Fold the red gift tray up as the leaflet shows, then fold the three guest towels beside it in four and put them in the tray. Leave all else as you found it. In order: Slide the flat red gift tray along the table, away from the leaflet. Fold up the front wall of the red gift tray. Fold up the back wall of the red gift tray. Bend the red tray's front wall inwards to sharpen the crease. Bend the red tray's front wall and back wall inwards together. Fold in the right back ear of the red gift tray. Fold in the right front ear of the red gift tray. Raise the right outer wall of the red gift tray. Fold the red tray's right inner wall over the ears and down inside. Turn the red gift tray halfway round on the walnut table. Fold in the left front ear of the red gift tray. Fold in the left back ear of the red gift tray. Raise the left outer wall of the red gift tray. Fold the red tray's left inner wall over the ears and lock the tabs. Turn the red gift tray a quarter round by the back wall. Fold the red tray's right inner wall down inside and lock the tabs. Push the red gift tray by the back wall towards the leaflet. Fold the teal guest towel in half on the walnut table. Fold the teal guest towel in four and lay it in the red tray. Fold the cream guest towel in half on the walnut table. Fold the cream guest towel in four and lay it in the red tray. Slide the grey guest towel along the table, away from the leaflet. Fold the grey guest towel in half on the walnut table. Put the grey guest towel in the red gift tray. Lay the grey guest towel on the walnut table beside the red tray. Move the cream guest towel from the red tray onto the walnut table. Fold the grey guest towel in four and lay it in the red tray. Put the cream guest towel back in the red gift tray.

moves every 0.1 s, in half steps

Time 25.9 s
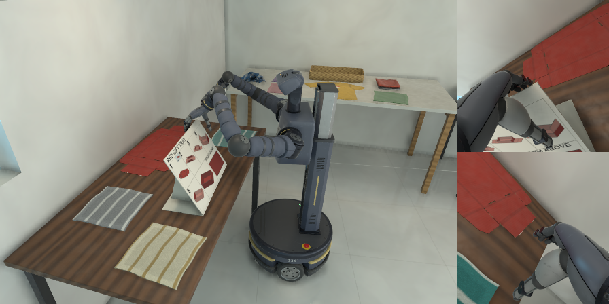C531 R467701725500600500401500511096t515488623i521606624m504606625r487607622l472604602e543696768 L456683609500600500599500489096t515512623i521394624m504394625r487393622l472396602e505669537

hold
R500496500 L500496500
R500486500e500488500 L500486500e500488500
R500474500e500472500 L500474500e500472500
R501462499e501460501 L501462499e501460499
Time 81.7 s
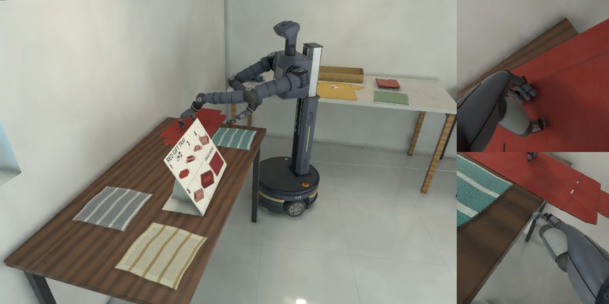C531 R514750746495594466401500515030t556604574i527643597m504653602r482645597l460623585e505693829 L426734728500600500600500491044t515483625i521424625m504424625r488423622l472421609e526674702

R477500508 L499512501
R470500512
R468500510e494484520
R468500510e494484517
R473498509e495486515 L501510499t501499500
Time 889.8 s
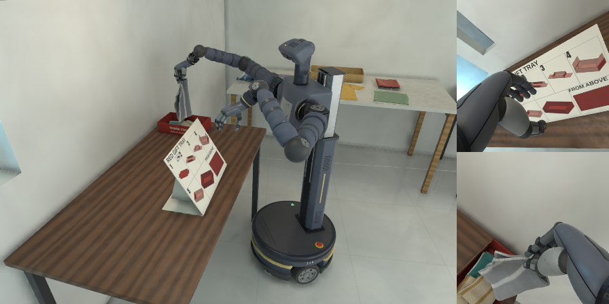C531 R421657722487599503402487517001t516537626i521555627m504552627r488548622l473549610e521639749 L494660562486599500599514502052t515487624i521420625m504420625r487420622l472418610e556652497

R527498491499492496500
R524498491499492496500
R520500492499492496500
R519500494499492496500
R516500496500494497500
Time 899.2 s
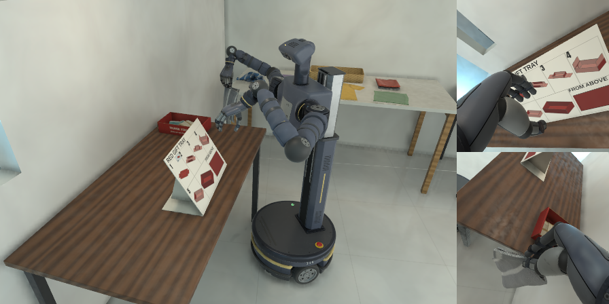C531 R497680760505599514463515408001t518537626i521555627m504551626r488547622l473549610e569661764 L494660562486599500599514502052t515487624i521420625m504420625r487420622l472418610e557652497

R504568499506488497500
R501562499506492497500
R500558497506496497500
R500554494504498499500
R500554494504498499500
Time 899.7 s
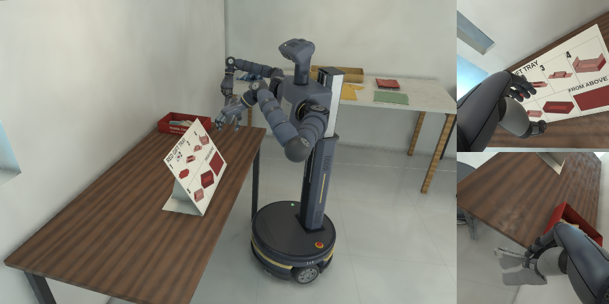C531 R497697759507598519469520407001t518537626i521555627m504551626r488547622l473549610e573661763 L494660562486599500599514502052t515487624i521420625m504420625r487420622l472418610e557652497

R497554494506498500500e504508499
R497552494506498500500
R497548491504498499500
R499546490506500497500
R498542489506498497500
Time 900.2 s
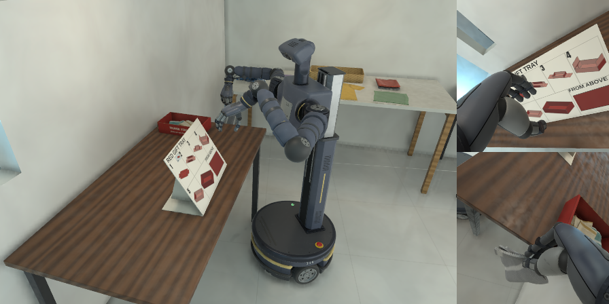C531 R496711758508597524471525408001t518537626i521555627m504551626r488547622l473549610e574661763 L494660562486599500599514502052t515487624i521420625m504420625r487420622l472418610e557652497

R498540489504498499500
R496536487504498499500
R495534486507500499500
R494532481507500499500
R492532477507500499500
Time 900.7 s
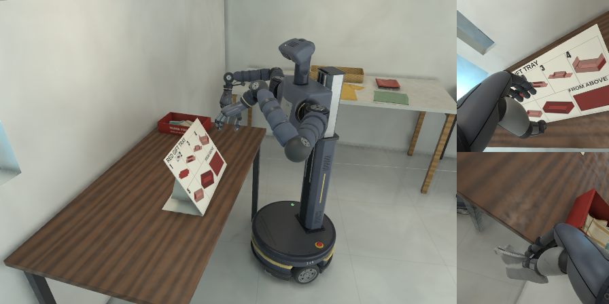C531 R495721754509595529472531409001t518537626i521555627m504551626r488547622l473549610e572660763 L494660562486599500599514502052t515487624i521420625m504420625r487420622l472418610e557652497

R492528474507500499500
R493526471507500499500e484502501
R491520470507500499500
R490516468507500499500
R490512466506500497500
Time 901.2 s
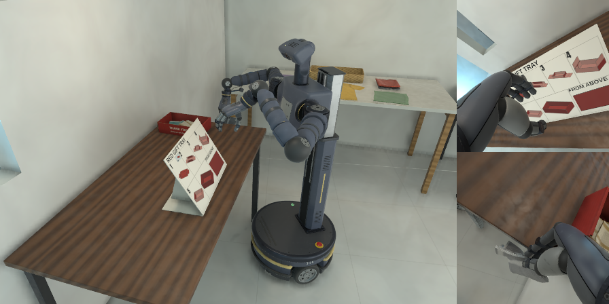C531 R493727747511593536473537411001t518537626i521555627m504551626r488547622l473549610e568660764 L494660562486599500599514502052t515487624i521420625m504420625r487420622l472418610e557652497

R487510463506500497500
R489508459506500497500
R486506456504500499500
R486504453504500499500
R486504453506500500500
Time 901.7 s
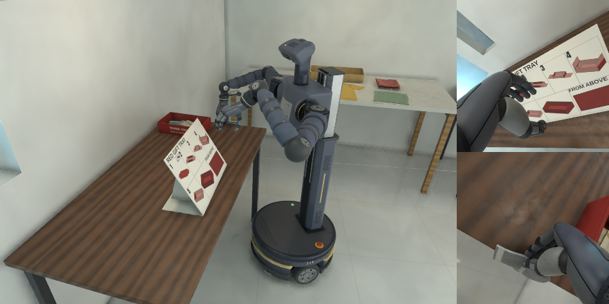C531 R490729736513591540473542413001t518537626i521555627m504551626r488547622l473549610e559658764 L494660562486599500599514502052t515487624i521420625m504420625r487420622l472418610e556652497

R485504451506500500500
R483502453504500499500
R485502454504500499500
R486500456504500499500
R488500454504500499500
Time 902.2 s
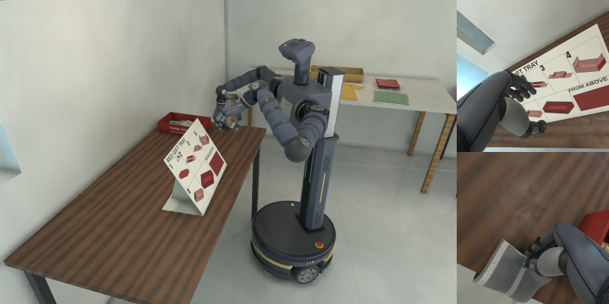C531 R486730723513589544474546415001t518537626i521555627m504551626r488547622l473549610e548657762 L494660562486599500599514502052t515487624i521420625m504420625r487420622l472418610e556652497

R486500453
R486502453503500497500
R486502453503500497500
R485500454504500499500
R485500454
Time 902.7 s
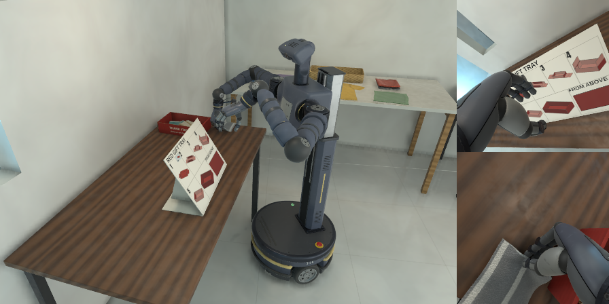C531 R482730711515587547474550417001t518537626i521555627m504551626r488547622l473549610e536656759 L494660562486599500599514502052t515487624i521420625m504420625r487420622l472418610e556652497

R486500456503500500500
R487500457504500499500e454492480
R489500459e454490480
R487500463503500500500e458494481
R492500477e478498488
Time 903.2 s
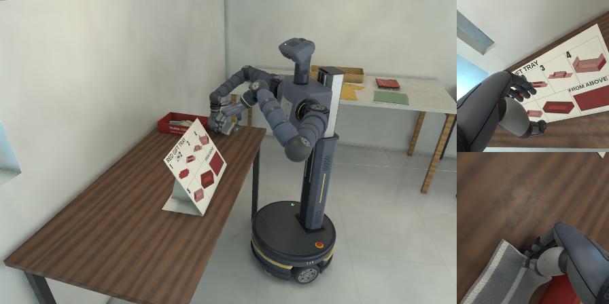C531 R479730700515585550475552419001t518537626i521555627m504551626r488547622l473549610e524654753 L494660562486599500599514502052t515487624i521420625m504420625r487420622l472418610e557652497

hold
hold
hold
R495500486501500499500
R491502470
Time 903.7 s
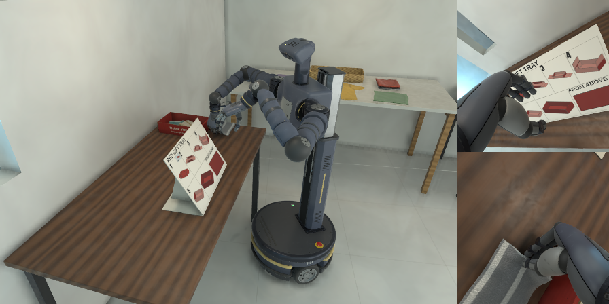C531 R478730698516585551475553419001t518537626i521555627m504551626r488547622l473549610e522654752 L494660562486599500599514502052t515487624i521420625m504420625r487420622l472418610e557652497

R487502463503500500500
R489500464503500500500
R490500466
R490500466501500499500
R490500466
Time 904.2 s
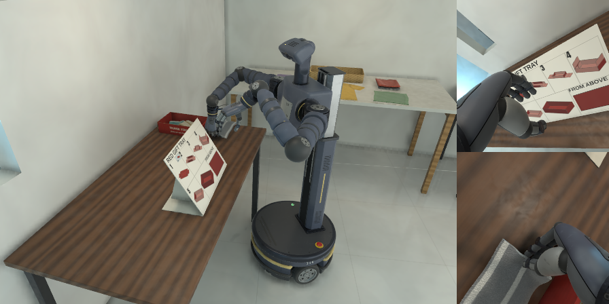C531 R475731688516584552475555420001t518537626i521555627m504551626r488547622l473549610e513654746 L494660562486599500599514502052t515487624i521420625m504420625r487420622l472418610e557652497

R488500467503500500500e468492472 Le500502500
R490500468
R491500470503500500500
R493502471503500497500
R493502471
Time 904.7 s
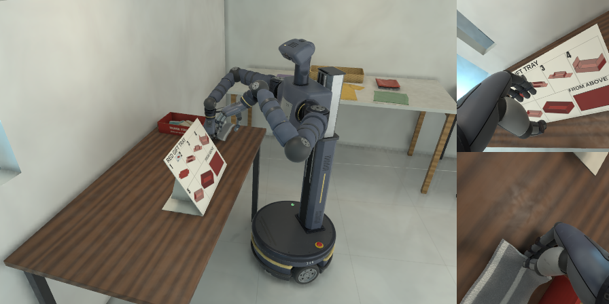C531 R473731680517582554475557422001t518537626i521555627m504551626r488547622l473549610e506653739 L494660562486599500599514502052t515487624i521420625m504420625r487420622l472418610e557652497

R491500470
R491500473503500500500
R492500474
R492502477
R495502486
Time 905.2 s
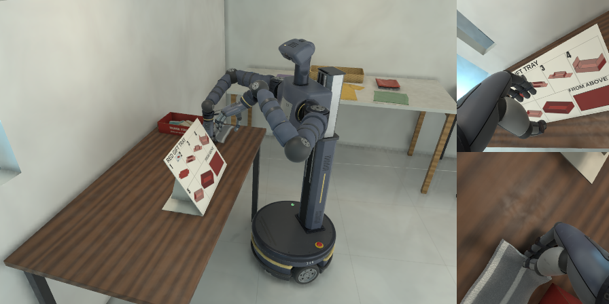C531 R470731673517581556476558422001t518537626i521555627m504551626r488547622l473549610e500653732 L494660562486599500599514502052t515487624i521420625m504420625r487420622l472418610e557652497

hold
hold
hold
hold
R501498501501500499500
R500496503t498517494i499491496m500497498r500501500l500502500
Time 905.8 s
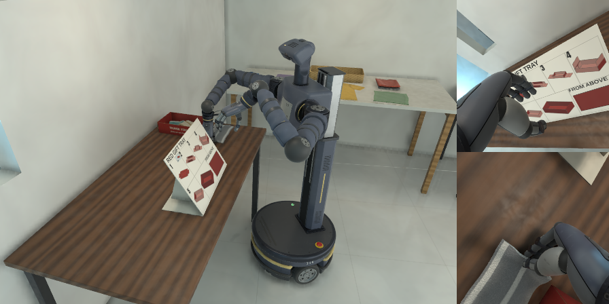C531 R470731672517581556476559423001t518537626i521555627m504551626r488547622l473549610e500653732 L494660562486599500599514502052t515487624i521420625m504420625r487420622l472418610e557652497

R500494503499500501500t498503497i500504499m500506499r499511501l499508500
R500494500496500501500t497503498i500499498m500503499r500507500l500506500
R501494499494500503500t497493499i500507499m500511500r500510500l499511500
R500494497491500503500t497496499i500503499m500506500r500504499l500506500
R499492496490500504500t497488499i499512499m500513499r500508499l500512500
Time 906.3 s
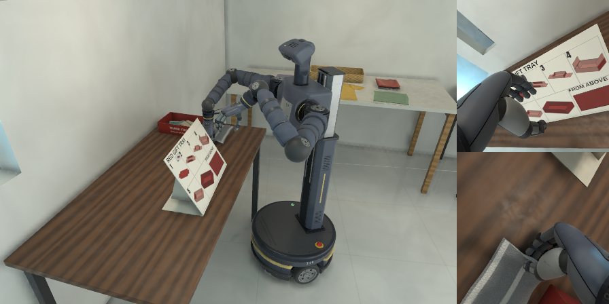C531 R470730672516584552475555420012t515533624i521560625m504561625r487558622l472560610e501653734 L494660562486599500599514502052t515487624i521420625m504420625r487420622l472418610e557652497

R497490494487500504500t499497500i500503500m500503500r500505500l500505500
R497486494486500505500t500491500i500509500m500509500r500511500l500509500
R500482494483500505500t501496500i500504500m500503500r500508500l500506500
R500474497480500505500t501493500i500507500m500507500r500509500l500509500
R501466501479500506500t500497500i500503500m500502500r500504500l500504500
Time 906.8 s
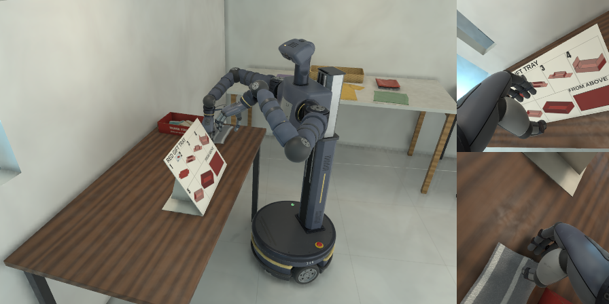C531 R470726670512591540473542413031t515524624i521570625m504570625r487571622l472572610e507653740 L494660562486599500599514502052t515487624i521420625m504420625r487420622l472418610e557652497

R512458510477500508500t500496500i500503500m500503500r500504500l500504500
R523452519477500508500i500502500m500502500l500503500
R529454525479500506500
R529460528480500505500
R526470531483500505500t500499500
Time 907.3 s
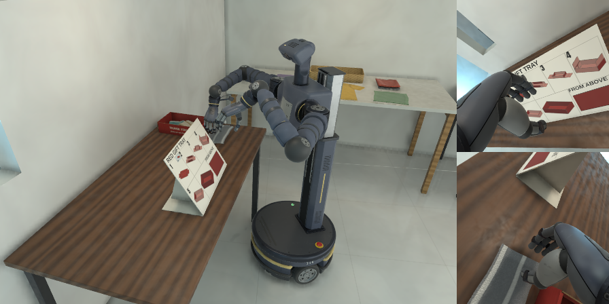C531 R475714675506598520471521407038t515520624i521574625m504574625r487574622l472577610e522653752 L494660562486599500599514502052t515487624i521420625m504420625r487420622l472418610e557652497

R526478533487500504500
R526482536491500503500
R524484538491500503500i500501500m500501500r500501500
R524486541491500503500
R527488543493500501500
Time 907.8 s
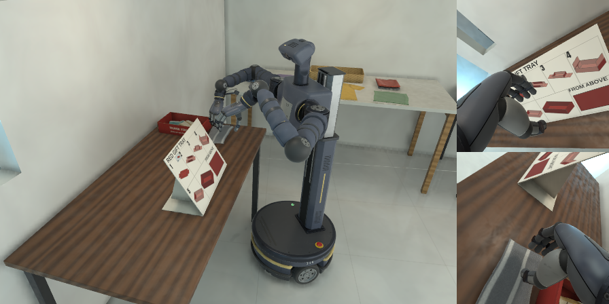C531 R481710684502599511471511405040t515520624i521574625m504575625r487575622l472577610e539655760 L494660562486599500599514502052t515487624i521420625m504420625r487420622l472418610e557652497

R525488548493500501500
R525490550493500501500t500499500
R525492553493500501500
R525494556493500501500
R523496560493500501500e566518504
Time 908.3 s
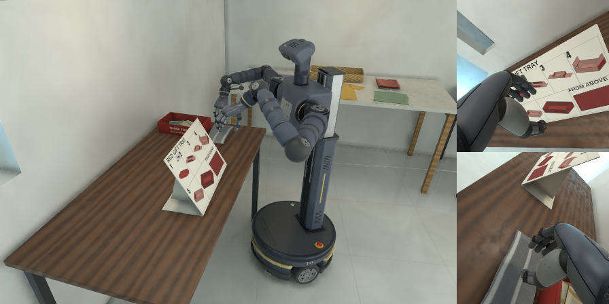C531 R488707698501600503470504405041t515519624i521575625m504575625r487575622l472577610e557657764 L494660562486599500599514502052t515487624i521420625m504420625r487420622l472418610e557652497

R522498559493500501500
R513498537
R507500513
hold
R499500499500500500500
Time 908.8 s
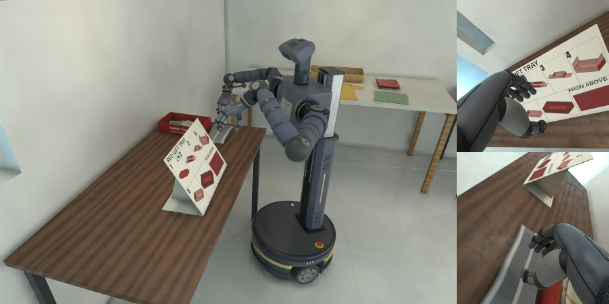C531 R491707706500600500470500404041t515519624i521575625m504575625r487575622l472577610e566660764 L494660562486599500599514502052t515487624i521420625m504420625r487420622l472418610e557652497

hold
hold
R508520514501500507500
R515540527501500516500
R517546533502500520500
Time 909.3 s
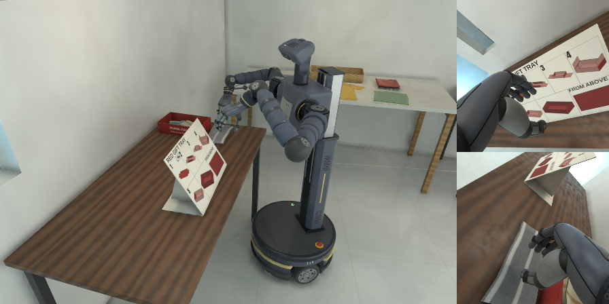C531 R492711709495600500471499404041t515519624i521575625m504575625r487575622l472577610e571660763 L494660562486599500599514502052t515487624i521420625m504420625r487420622l472418610e557652497

R516542529501498521500
R513540526501498518500
R512538522501500518500
R511534517502500517500
R509530513501500516500
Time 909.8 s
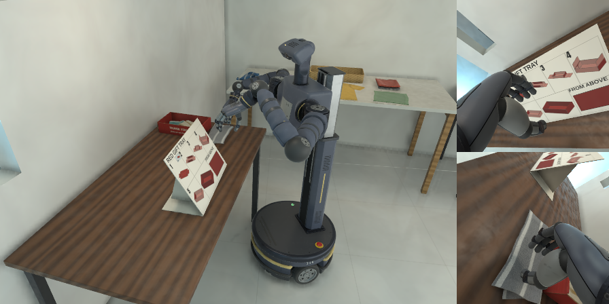C531 R495721715477597501472495404041t515519624i521575625m504575625r487575622l472577610e584663761 L494660562486599500599514502052t515487624i521420625m504420625r487420622l472418610e557652497

R507528510501500513500e524516491
R505526509503500509500e519512494
R504524507503500509500e513512493
R504524507503500509500
R504520504503500509500
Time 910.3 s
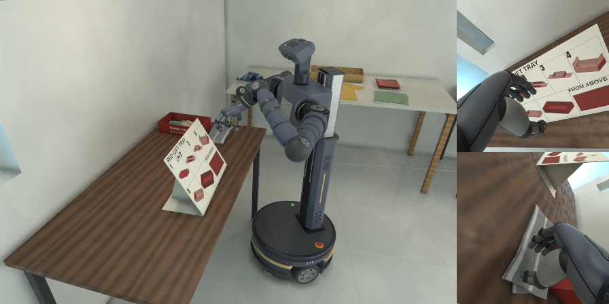C531 R496728718468595503472493404041t515519624i521575625m504575625r487575622l472577610e589666759 L494660562486599500599514502052t515487624i521420625m504420625r487420622l472418610e557652497

R504518504504500507500
R503516503504500507500
R501514501501500507500
R500512500
R500512500
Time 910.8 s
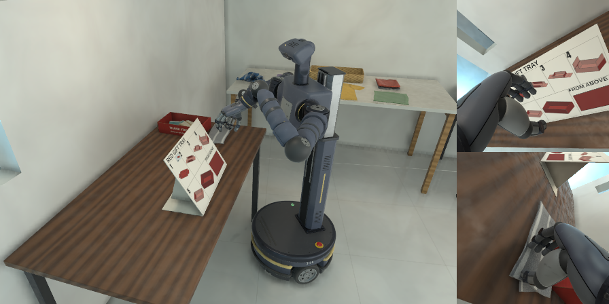C531 R496732718462593504473494404041t515519624i521575625m504575625r487575622l472577610e592667758 L494660562486599500599514502052t515487624i521420625m504420625r487420622l472418610e557652497

R500512500
R500510500
R500508500
hold
R501506501t501500501
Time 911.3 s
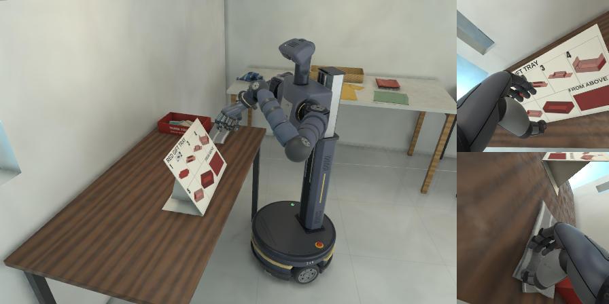C531 R496734718462592504473493404041t514519624i521574625m504575625r487575622l472577610e591668759 L494660562486599500599514502052t515487624i521420625m504420625r487420622l472418610e557652497

hold
Rt502500501i500501501
R500506500
Rt502501500r500497500l500498500
Rt502507499i500497500m500498500r500494500l500494500
R499506499t502513498i500495499m500496500r500494500
Rt502518496i500491498m500495499
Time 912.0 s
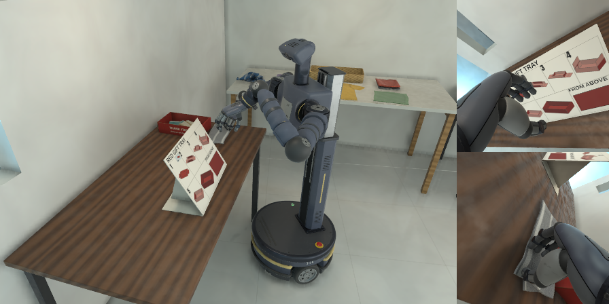C531 R496734718462592505473494404034t514524624i521573626m504573625r487570622l472572610e591667759 L494660562486599500599514502052t515487624i521420625m504420625r487420622l472418610e557652497

R499506499t502516496i500491498m500495499r500497500l501498500
R500504497t502511497i500492499m500495499r500497500l501497500
R500504497499498501500i500494499m500496499r500497500l500496500
R499504499t501504499i500495499m500496499r500497500
R499502499t500504499i500495499m500496499r500497500l500497499
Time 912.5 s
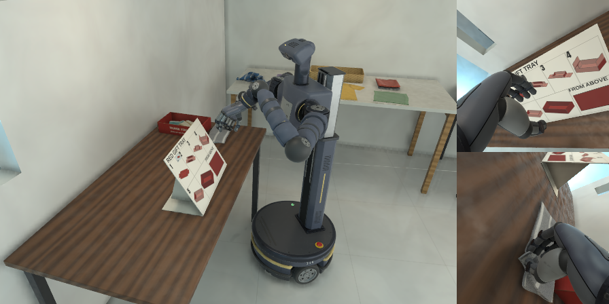C531 R496735717461592503474492404011t516539620i520564624m504567624r487566622l472567610e591668759 L494660562486599500599514502052t515487624i521420625m504420625r487420622l472418610e557652497

R499502499499500499500
R499502499m500496500r500498500l500498500
R500502497497498500500t500504499i500497500
R500502497t500505499r500498500
R500502497496500501500t500506499i500497500m501495499l500498500
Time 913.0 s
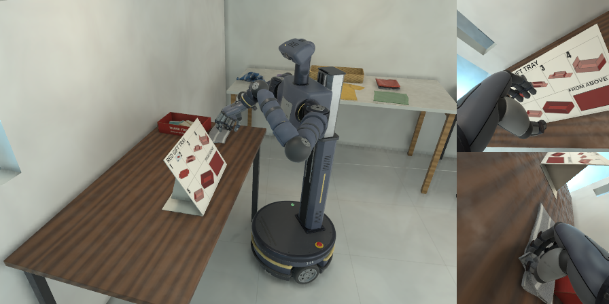C531 R496735716461592501475491404008t516540621i520560624m504566625r487563622l472565609e590668759 L494660562486599500599514502052t515487624i521420625m504420625r487420622l472418610e557652497

R499502496r500498500
R499502496496498501500t500507498i500497499r500498500l500498500
R499502496i500497499m500494498r500498500l500498500
R499502496497498500500t500508497
R499502496i500497499
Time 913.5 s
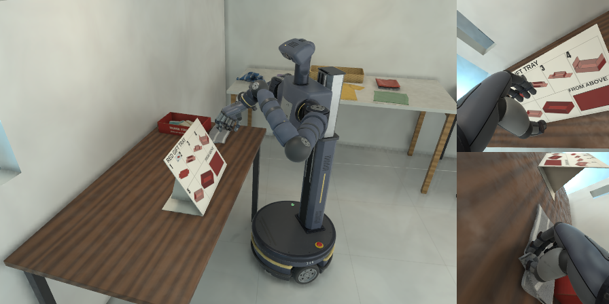C531 R496735715460592498476487404007t516540622i520559624m504565625r487560622l472562609e591670758 L494660562486599500599514502052t515487624i521420625m504420625r487420622l472418610e557652497

R499502496
hold
R500498497
R500494500
R500490500
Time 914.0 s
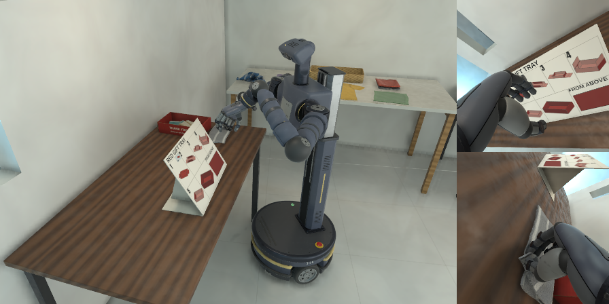C531 R495734715461592498476487404007t517540621i520559624m504565625r487560622l472562609e590670759 L494660562486599500599514502052t515487624i521420625m504420625r487420622l472418610e557652497

R500486500
R500484500
R500484500
R500488500
hold
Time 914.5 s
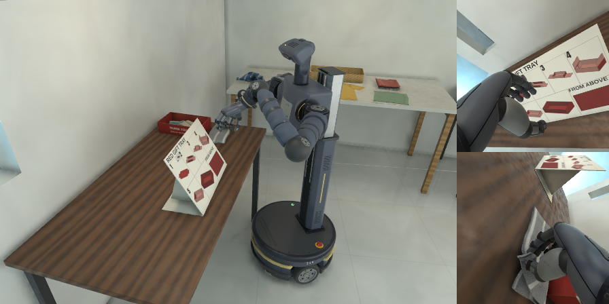C531 R495730715461592498476487404007t517540621i520559624m504565625r487560622l472562609e591669758 L494660562486599500599514502052t515487624i521420625m504420625r487420622l472418610e557652497

hold
hold
hold
R496490501
R490480504
R487478507
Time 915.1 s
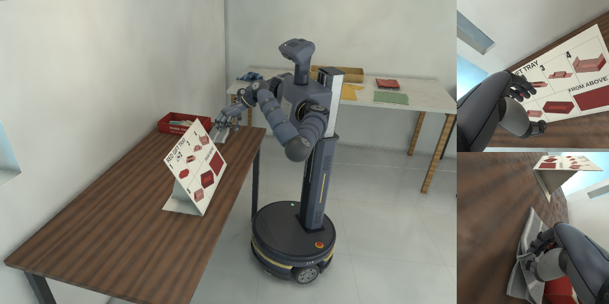C531 R494728715461592498476487404007t517540621i520559624m504565625r487560622l472562609e591668759 L494660562486599500599514502052t515487624i521420625m504420625r487420622l472418610e557652497

R487482507
R487486507
R484486506
R483488508
R483490508
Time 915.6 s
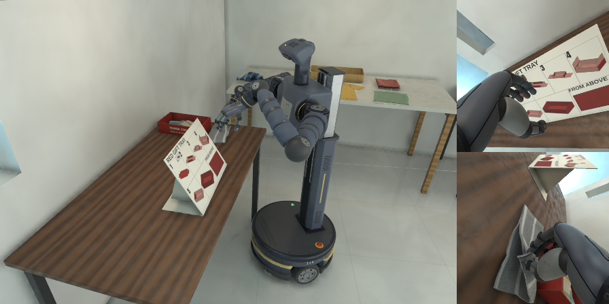C531 R490724717461592498476487404007t517540621i520559624m504565625r487560622l472562609e587668760 L494660562486599500599514502052t515487624i521420625m504420625r487420622l472418610e557652497

R483492508e486508502
R483494508
R487496504
hold
hold
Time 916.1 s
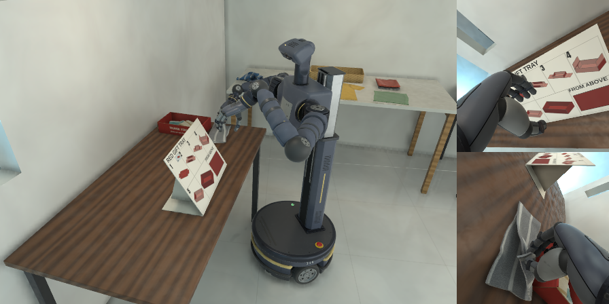C531 R487723718461592498476487404007t517540621i520559624m504565625r487560622l472562609e584669760 L494660562486599500599514502052t515487624i521420625m504420625r487420622l472418610e557652497

hold
R507508499
R513518499
R514520498
R513518496
